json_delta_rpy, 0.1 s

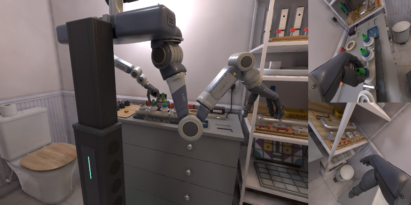R 209 -565 188, 0 1 -100, 50 -87 -1, 96, tips 15 -12 123, 21 106 124, 4 106 125, -13 107 122, -28 104 102. L 427 47 129, 0 -1 -100, -58 82 0, 22, tips 15 -27 125, 24 -63 126, 7 -63 125, -10 -43 56, -22 -42 51. Base. Camera -524 -485 388, 85 47 -24, 48 -88 -1

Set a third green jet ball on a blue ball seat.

{"left": {"position": {"x": 0.0, "y": -0.2, "z": -1.1}, "grip": 0.07}}
